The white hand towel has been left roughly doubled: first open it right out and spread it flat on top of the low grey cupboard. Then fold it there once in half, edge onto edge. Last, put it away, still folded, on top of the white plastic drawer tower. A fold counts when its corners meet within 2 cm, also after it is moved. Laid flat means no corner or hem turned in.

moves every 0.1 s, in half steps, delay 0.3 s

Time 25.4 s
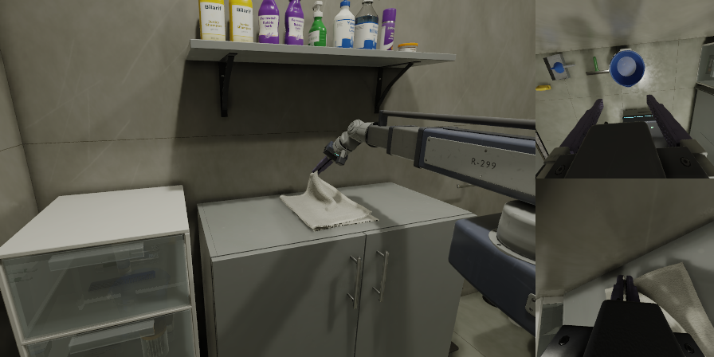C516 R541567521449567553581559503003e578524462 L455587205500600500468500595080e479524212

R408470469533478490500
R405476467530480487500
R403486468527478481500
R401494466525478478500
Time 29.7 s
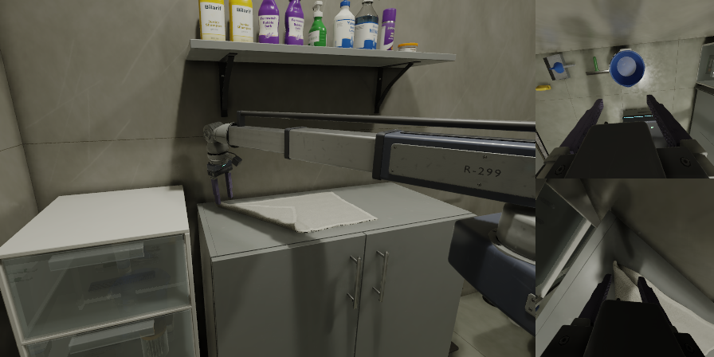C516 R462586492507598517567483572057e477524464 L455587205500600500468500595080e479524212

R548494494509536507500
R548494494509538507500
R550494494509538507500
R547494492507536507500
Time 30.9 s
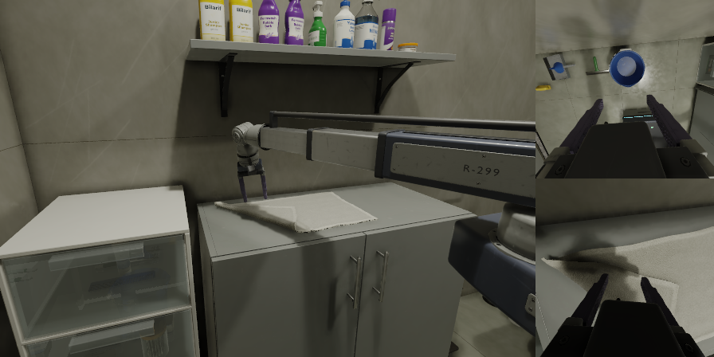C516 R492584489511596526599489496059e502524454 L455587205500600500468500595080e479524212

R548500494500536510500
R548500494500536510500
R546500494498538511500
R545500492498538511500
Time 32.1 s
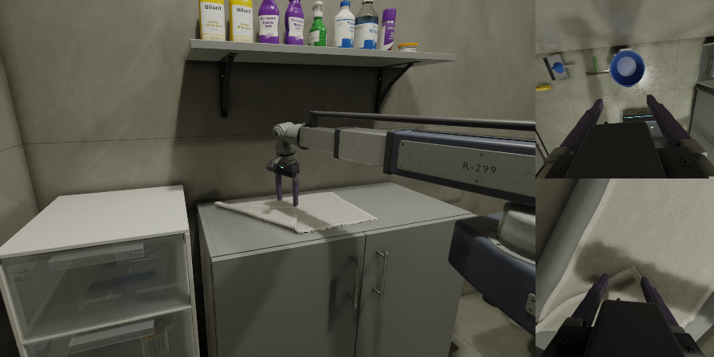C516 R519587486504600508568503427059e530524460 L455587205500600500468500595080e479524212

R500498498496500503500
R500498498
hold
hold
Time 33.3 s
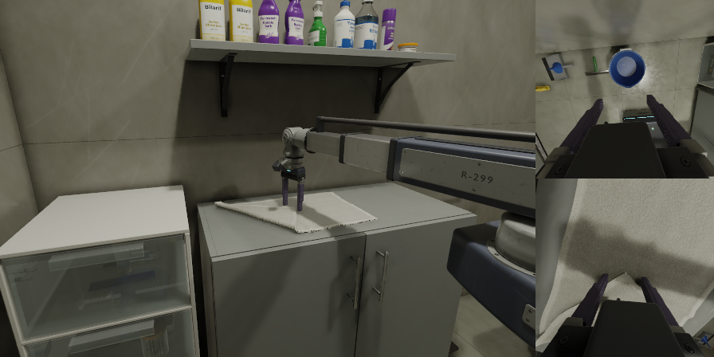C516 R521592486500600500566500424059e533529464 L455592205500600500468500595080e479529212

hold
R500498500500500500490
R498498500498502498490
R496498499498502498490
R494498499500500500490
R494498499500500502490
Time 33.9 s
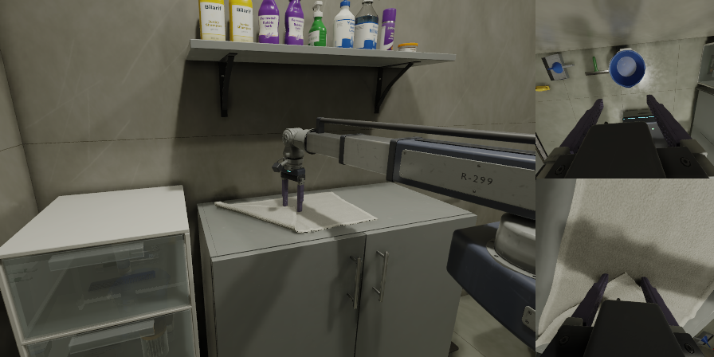C516 R520592486501600499565499424051e533529464 L455591205500600500468500595080e479529212

R494496499500500500490
R492498499500500500490
R492498499500500500490
R494498499500500500490
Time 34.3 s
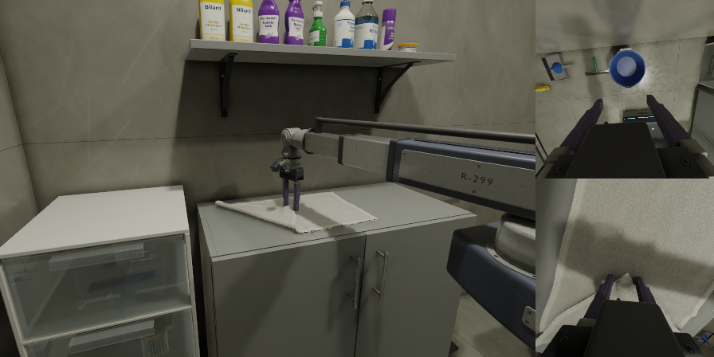C516 R519592486500600499565499424031e532529465 L455591205500600500468500595080e479529212

R496498499500500500490
R498498498500500500490
R498498500500500500492
R500498500502500500495
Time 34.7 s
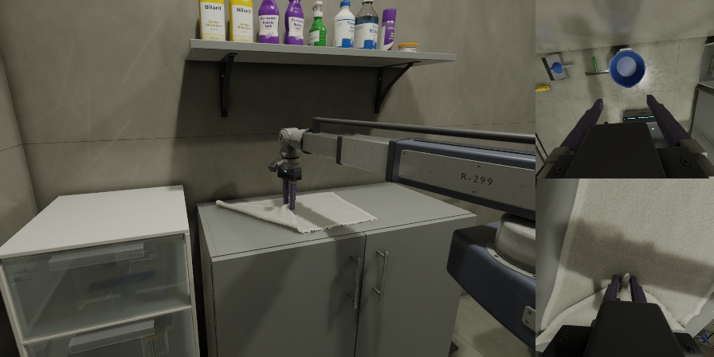C516 R518592486500600499565499424015e530529465 L455591205500600500468500595080e479529212

hold
hold
hold
R500492498 L500494500
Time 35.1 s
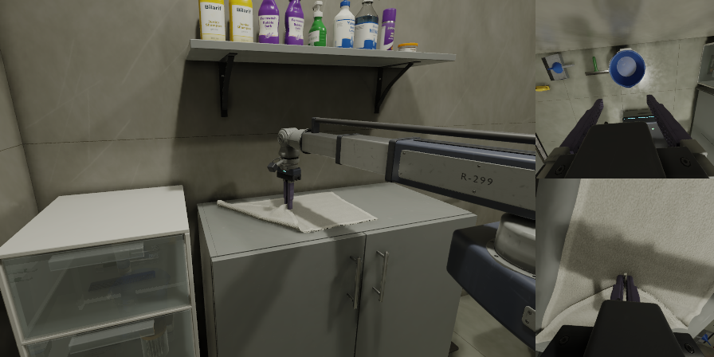C516 R517592486501600500565500424004e530529465 L455591205500600500468500595080e479529212

R500482498500500500490e500484502 L500484500e500484500
R502472498e500474502 L500472498e500474500
R502470500e502474502 L502472498e500474500
hold
hold
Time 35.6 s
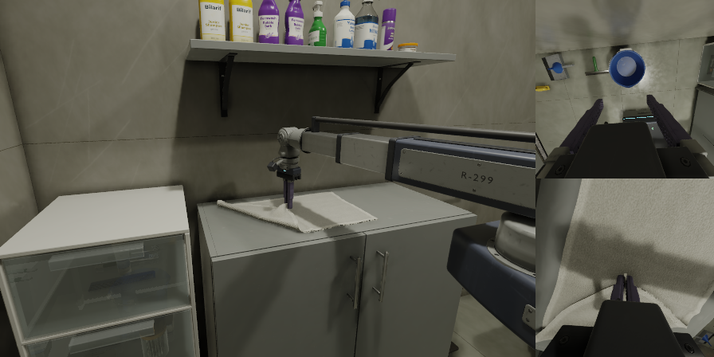C516 R517590486501600500565500424004e530526465 L455590205500600500468500595080e479526213

L500500498
hold
hold
hold
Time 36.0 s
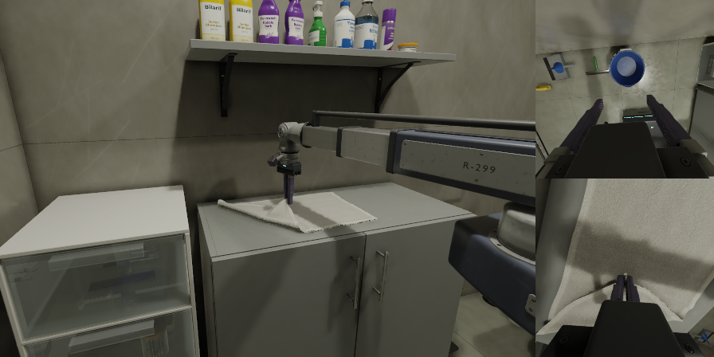C516 R517587486501600500565500424004e530524465 L455587205500600500468500595080e479524212

R500496498504500510500
R498494498510500521500
R497490496518498525500
R491486495526498524500
R485480492529498526500
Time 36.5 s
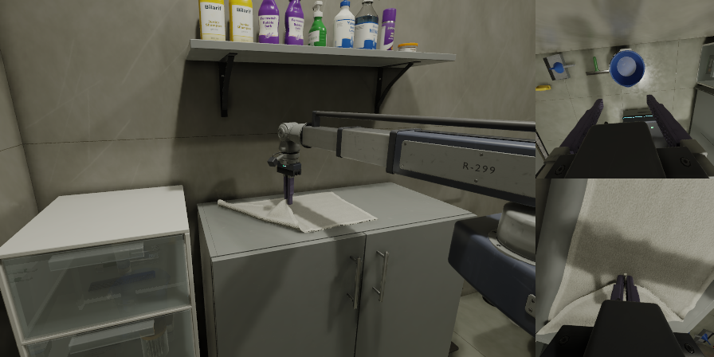C516 R517587486497600501565503424004e534524463 L455587205500600500468500595080e479524212

R478476490527496528500
R471470483527494526500
R461466476527492526500
R450462466528490524500
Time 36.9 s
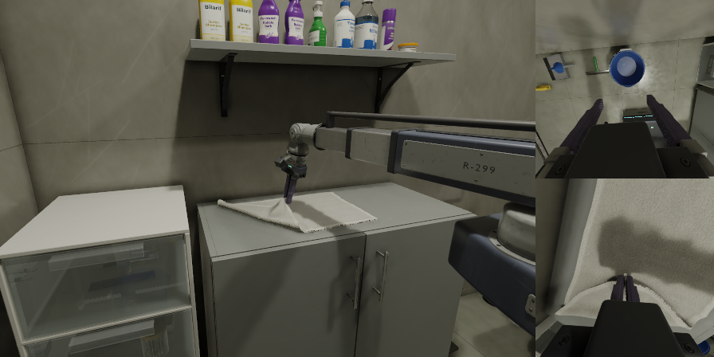C516 R514584485477595520563530429004e541524451 L455587205500600500468500595080e479524212

R440460457528488522500
R432462446527486516500
R427468437522484510500
R427480427517484503500
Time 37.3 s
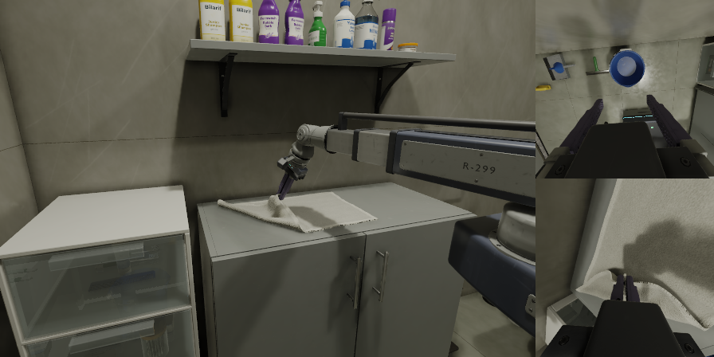C516 R504578479460585535561553441004e543524436 L455587205500600500468500595080e479524212

R434492422511484494500
R441508417504484485500
R447520416496482478500
R456530420487484474500
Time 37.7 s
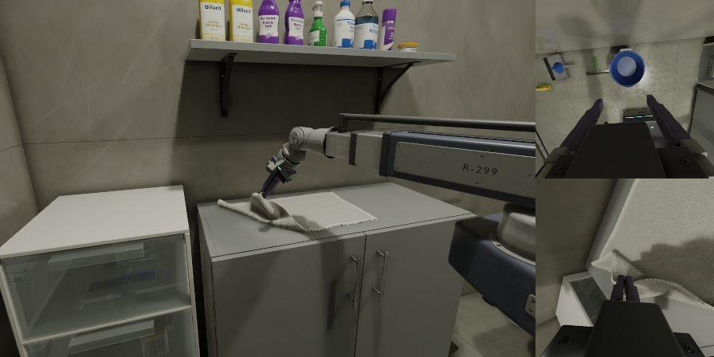C516 R491574467454579541564561453004e535524421 L455587205500600500468500595080e479524212

R466534429483486470500
R476534441479490469500
R484530452479492469500
R492526463477492469500
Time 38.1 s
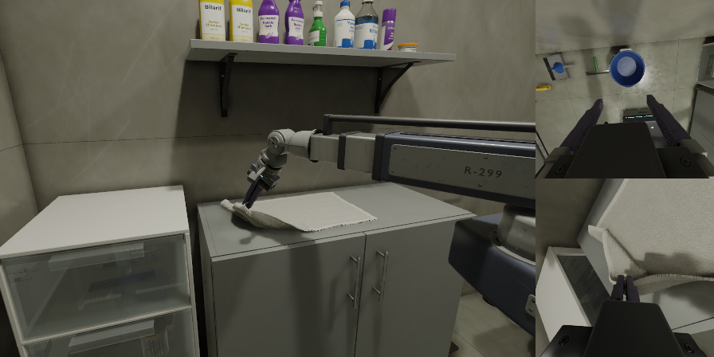C516 R481579451462586533577549459004e522524413 L455587205500600500468500595080e479524212

R495520472475494472500
R497514480475496472500
R500510486475498472500
R501504492480500477500
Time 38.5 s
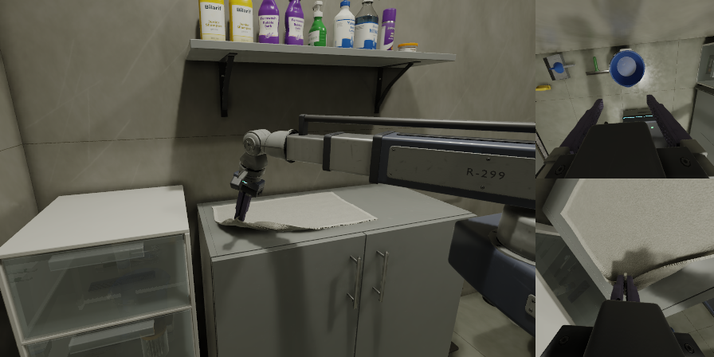C516 R478585441482597515588523458004e509524416 L455587205500600500468500595080e479524212

R502500498485500484531
R502498500492500491500
hold
R502498498500500498500
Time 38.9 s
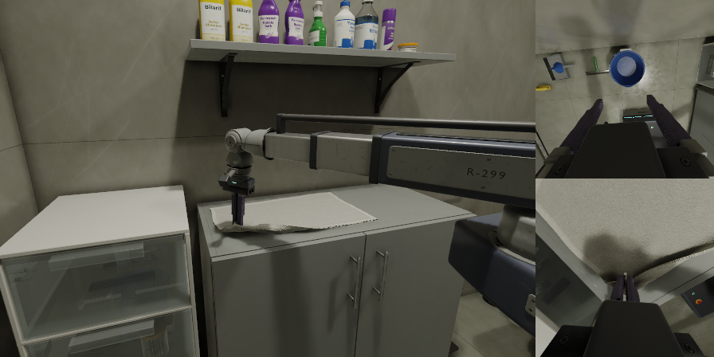C516 R478587439498600501590502457004e499524423 L455587205500600500468500595080e479524212

hold
hold
hold
hold
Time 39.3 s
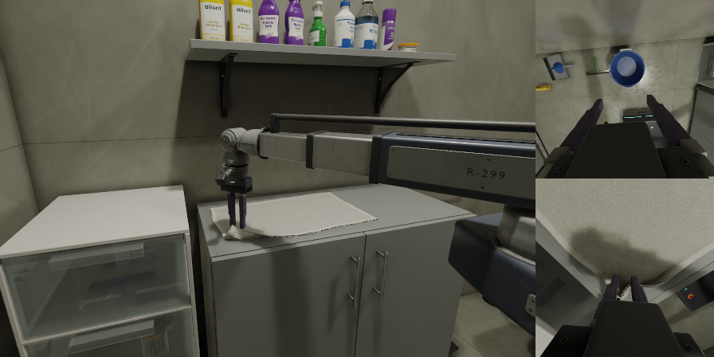C516 R478587439500600500590500457030e498524424 L455587205500600500468500595080e479524212

hold
R499498482500500500529
R496498462500498500500
R493498444
R492498439500498500500
R493498446500498500500
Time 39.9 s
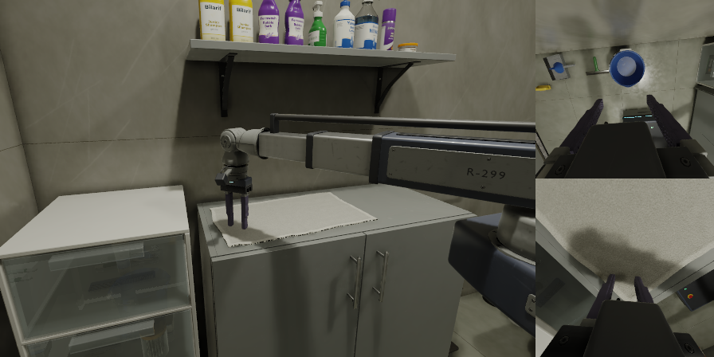C516 R477587436500600500591500458035e497524421 L455587205500600500468500595080e479524212

R495498460
R498498478
hold
hold
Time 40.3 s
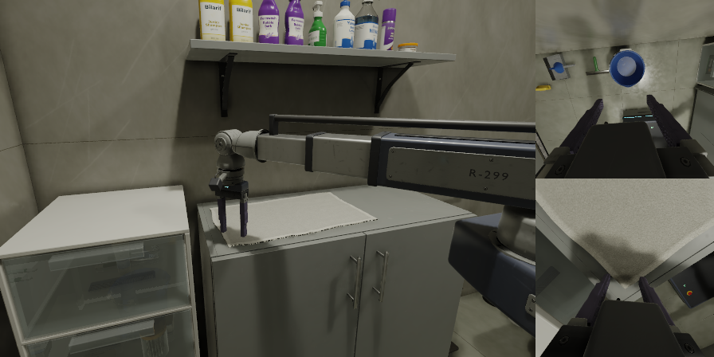C516 R476587426500600500591500459061e497524412 L455587205500600500468500595080e479524212

hold
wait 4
R502502500 L502504500
R502514500e502518500 L502516500e500518500
R502528498e502530500 L500528500e500530500
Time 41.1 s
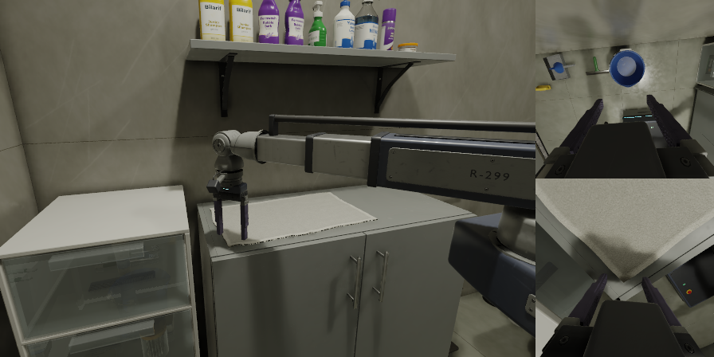C516 R475587424500600500591500459064e497524411 L455587205500600500468500595080e479524212

R500532498e502534500 L500532500e500534500
R500522498e500524500 L500522500e500524500
hold
R502498500
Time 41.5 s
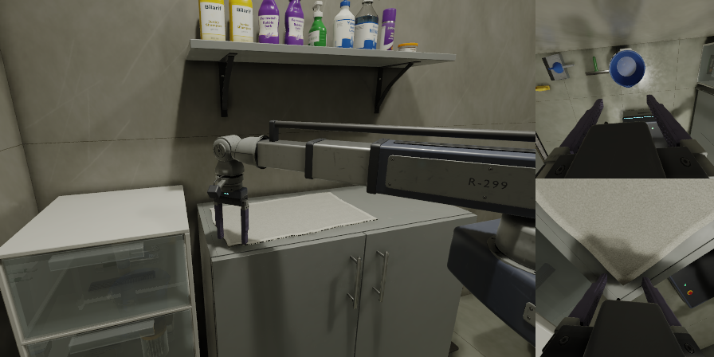C516 R476592424500600500591500459064e497529411 L455592205500600500468500595080e479529212

hold
R502498500500498500500
hold
R500498500500500500490
R500498500500500500490
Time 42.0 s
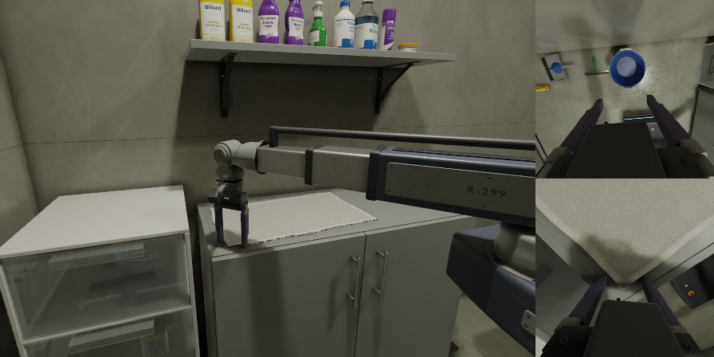C516 R476593424500600500591500459064e497530411 L455593205500600500468500595080e479530212

R502498500500500500490
hold
R502498500500500502490
R500498500500500500490
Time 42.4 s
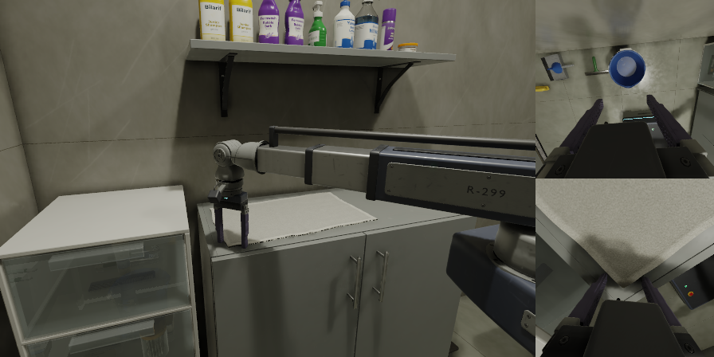C516 R476593424500600500591500460059e497530411 L455593205500600500468500595080e479530213

R500498500500500500490
R500498500500500500490
R502498500500500500490
R502498500500500500490
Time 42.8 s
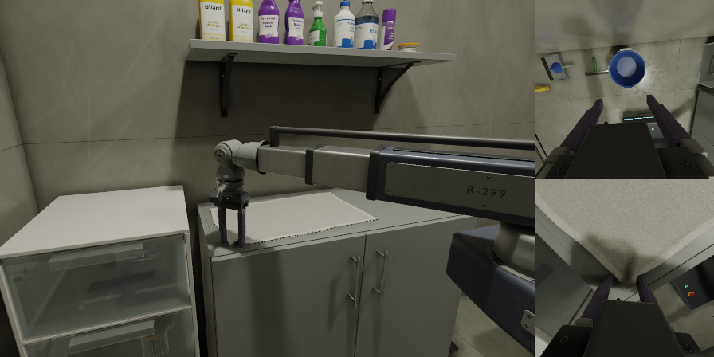C516 R475593424500600500591500459035e497530411 L455593205500600500468500595080e479530212

R502498500500500500490
R502498500500500500490
R502498500500500500490
R502498500500500500493
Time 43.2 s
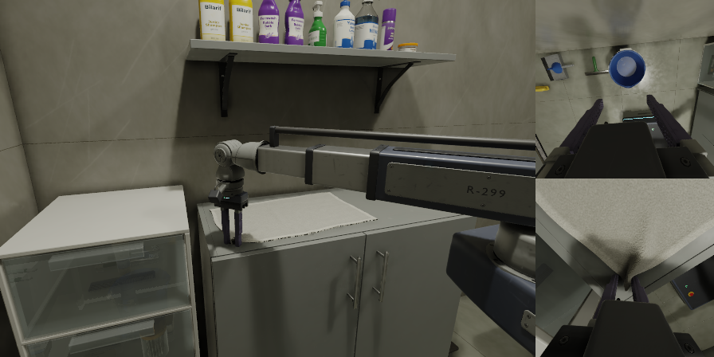C516 R476593424500600500591500459019e497530411 L455593205500600500468500595080e479530212

hold
R500498500500500500495
hold
hold
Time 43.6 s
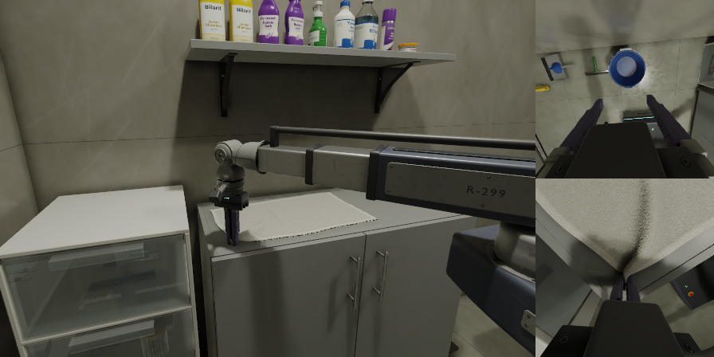C516 R476593424500600500591500459004e497530411 L455593205500600500468500595080e479530212

R502498498
hold
hold
hold
R500496500
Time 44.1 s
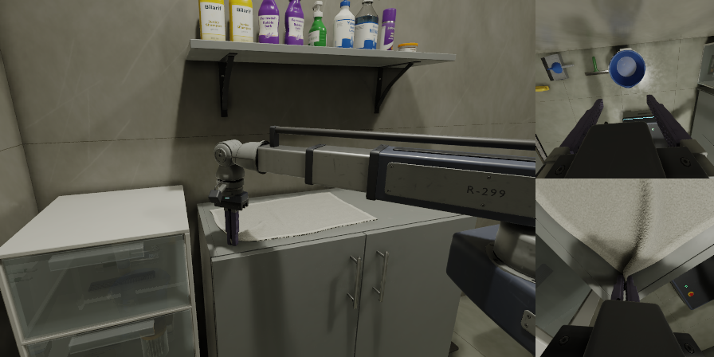C516 R476593424500600500591500459003e497530411 L455593205500600500468500595080e479530212

R500488500e500490500 L502488500e500490500
R500474500e500476500 L502474500e500476500
R502462500e502466500 L502464498e500466500
R502466498e502470500 L500468498e500470500
L500482498
hold
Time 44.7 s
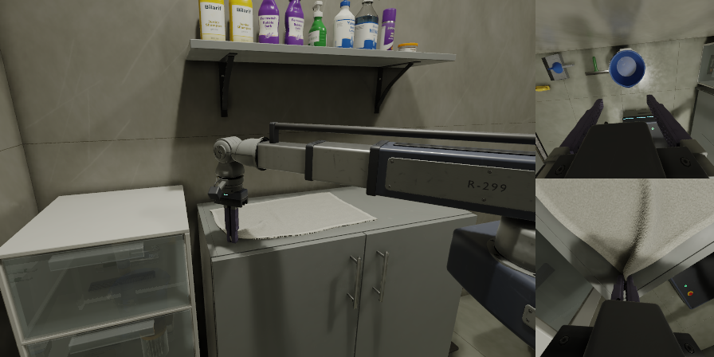C516 R476588425500600500591500459003e497526411 L455588205500600500468500595080e479526213

hold
L502498500
R502496500
hold
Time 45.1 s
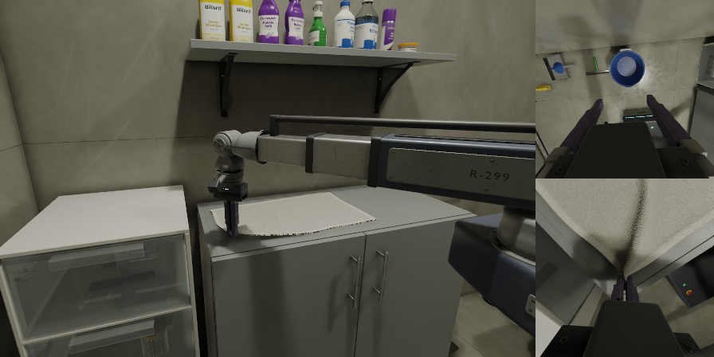C516 R476587424500600500591500459003e497524411 L455587205500600500468500595080e479524212

R502496500506500501500
R500496500515500504500
R502494500522500498500
R503490504526500485500
R503486506526498475500
R506482509525498469500
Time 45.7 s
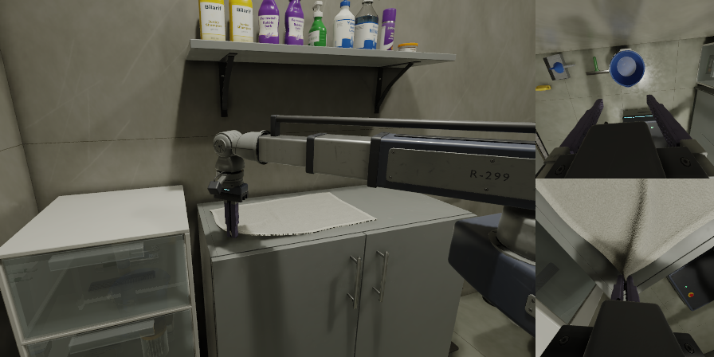C516 R476587424499600509591504460003e498524406 L455587205500600500468500595080e479524212

R512476512526496471500
R519470515526494473500
R525466518526490473500
R530460521526488471500
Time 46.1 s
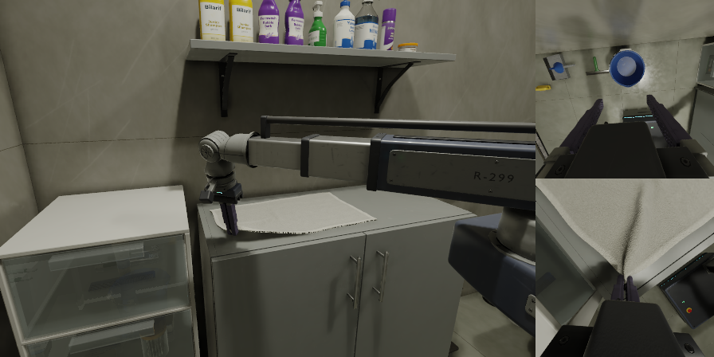C516 R477584426515596524592495460003e489524399 L455587205500600500468500595080e479524212

R537456526526486471500
R541454530524484472500
R548454532519482470500
R552452534517482469500
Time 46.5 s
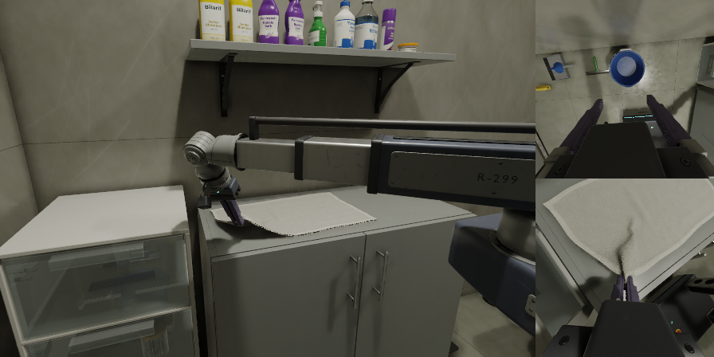C516 R482578430530585543592485465003e486524393 L455587205500600500468500595080e479524212

R559452535513482467500
R565454538510482466500
R571456539507480466500
R573458538505480467500
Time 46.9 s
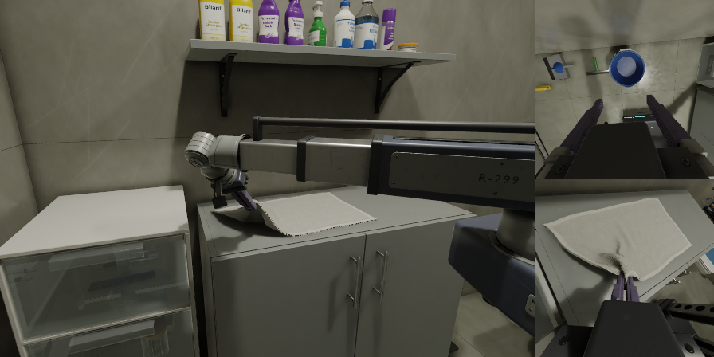C516 R491569437540571558592470474003e490524391 L455587205500600500468500595080e479524212

R580462539501480467500
R586468538496480466500
R591476537490478467500
R595484535487478470500
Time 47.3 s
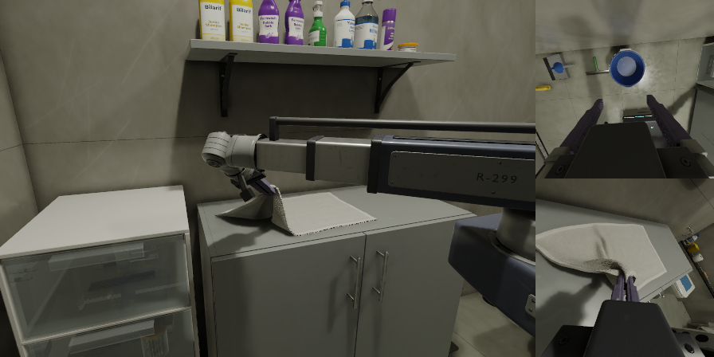C516 R506561445547558566585450484003e501524393 L455587205500600500468500595080e479524212

R594494531483480472500
R596504528480480475500
R595512525474480478500
R593520521472480480500
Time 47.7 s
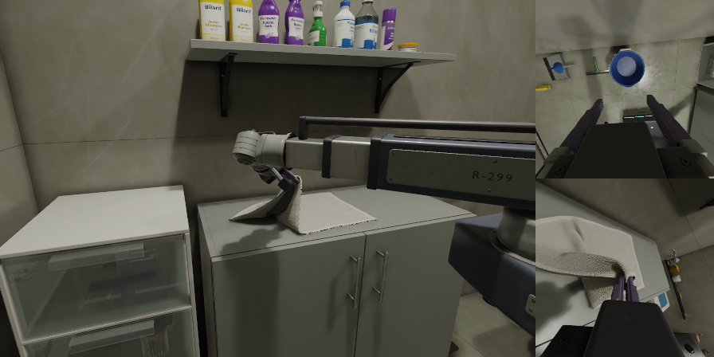C516 R524557452549553570573432501003e518524397 L455587205500600500468500595080e479524212

R584524516469482483500
R577528513467486485500
R571530510465488486500
R566532507463490488500
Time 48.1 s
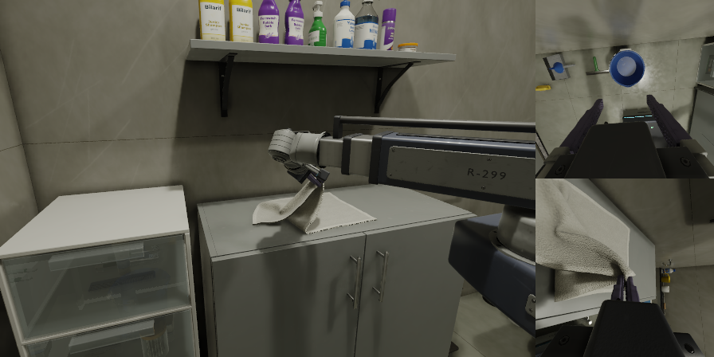C516 R543561458548558566560424523003e535524401 L455587205500600500468500595080e479524212

R561534504462490490500
R560534504463490494500
R557536503463490498500
R555536501464490504500
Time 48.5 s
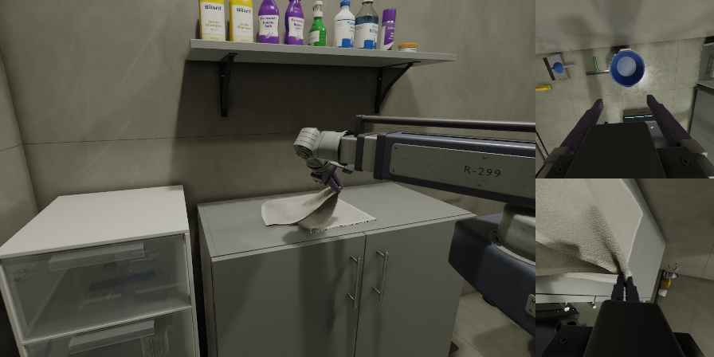C516 R559568460548570553550429549003e546524408 L455587205500600500468500595080e479524212

R551538500465488510500
R549538500466486516500
R544536499469486519500
R538534498471488523500
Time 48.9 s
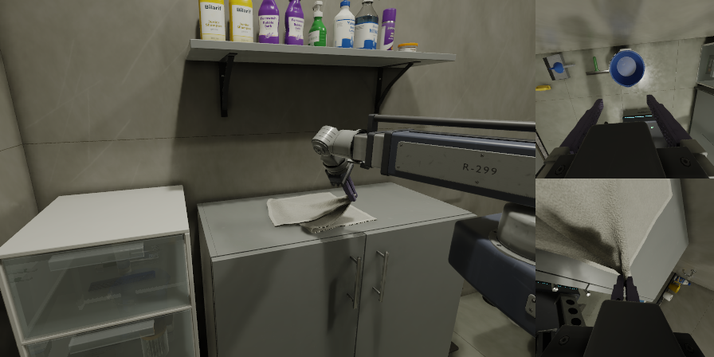C516 R569575460545581539547442567003e557524416 L455587205500600500468500595080e479524212

R530530497472490527500
R524526496474492529500
R517520495474494529500
R512514496474496529500
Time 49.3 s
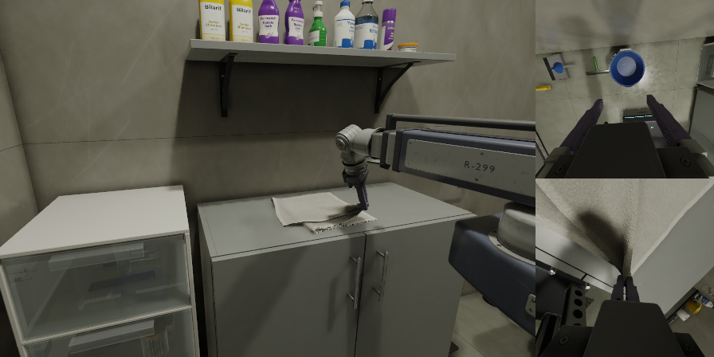C516 R578583460526594521547468583003e571524424 L455587205500600500468500595080e479524212

R506508497476498526500
R504502497481500521500
R502500498488500514500
R500498498495500507500
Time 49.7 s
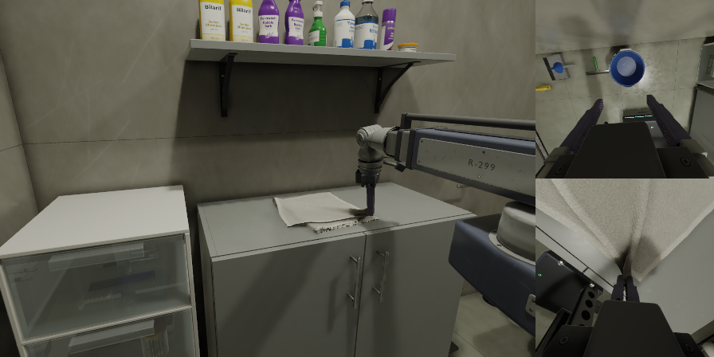C516 R581587460508599507548490587003e583524432 L455587205500600500468500595080e479524212

hold
hold
R500498500
R500498500500500500532
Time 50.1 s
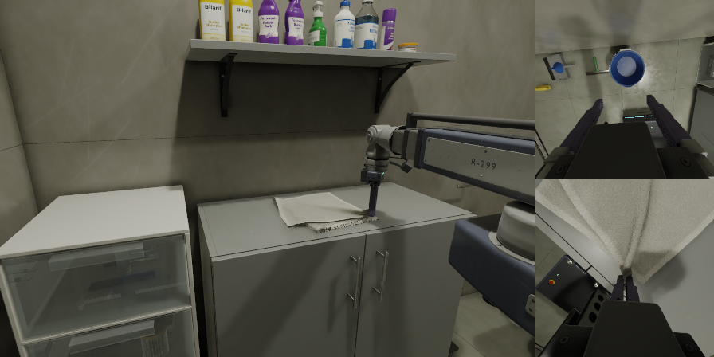C516 R581587459500600500548500588003e586524435 L455587205500600500468500595080e479524212

hold
hold
hold
hold
hold
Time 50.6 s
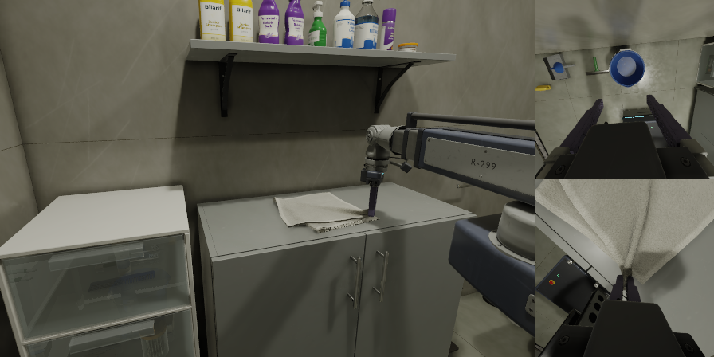C516 R581587460500600500548500588014e586524435 L455587205500600500468500595080e479524212

hold
hold
hold
hold
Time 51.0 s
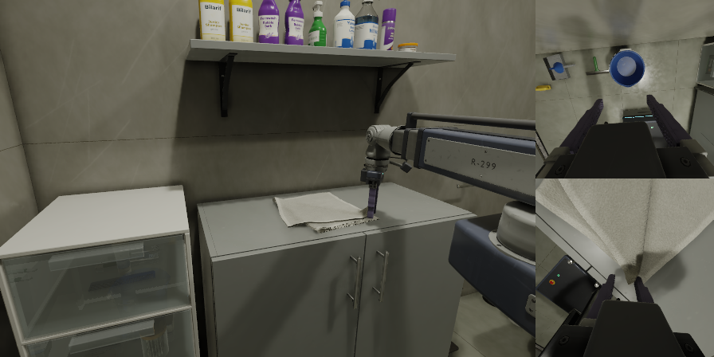C516 R581587460500600500548500588035e586524435 L455587205500600500468500595080e479524212

R500498498507502495521
R496496499514504487500
R483494497519512483500
R471490497521520480500
R461490494520530485500
R455490495518534489500
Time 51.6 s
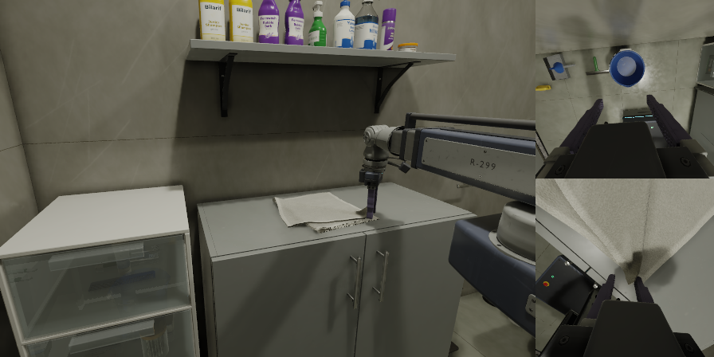C516 R579587459509599509553487584046e581524430 L455587205500600500468500595080e479524212

R453490496515536493500
R451490496516536497500
R448492494514536500500
R448492494514536502500
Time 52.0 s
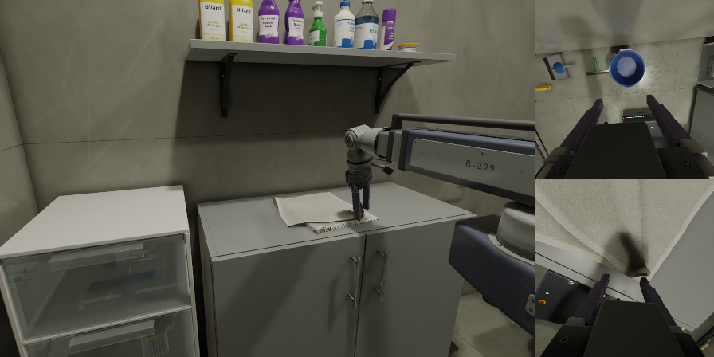C516 R569585459520596518569473567056e569524425 L455587205500600500468500595080e479524212

R448494494513538504500
R448494494513538506500
R446496495513538506500
R446496495512538508500
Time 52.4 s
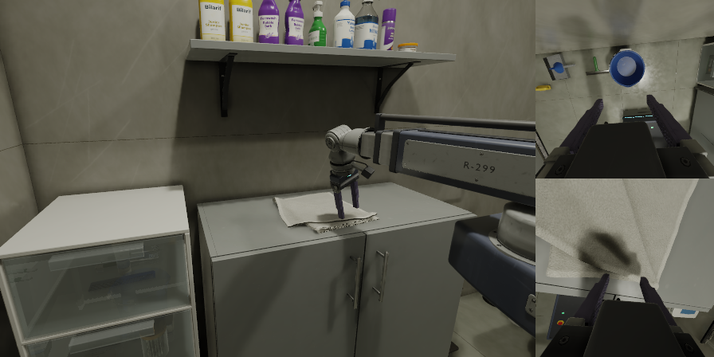C516 R560584458524595522582469547056e558524423 L455587205500600500468500595080e479524212

R446498495512538508500
R446498495510538511500
R446498495510538511500
R446500495508538511500
